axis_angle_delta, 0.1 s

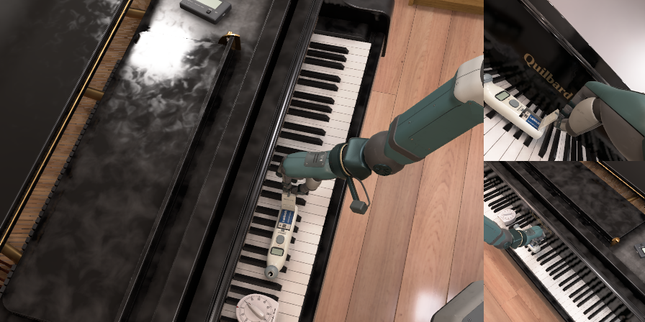R 525 346 87, 23 16 -96, 79 56 28, 0, tips 15 37 124, 16 53 126, 7 43 74. Camera -33 805 1275, 47 -30 -83, -61 -79 -6

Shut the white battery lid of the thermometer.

position: -1.4 1.9 0.0; rotation: -0.43 0.71 0.55 3.6; thumb: 0.0 0.0 0.0; index: -0.1 0.3 0.0; middle: 0.0 0.0 0.0
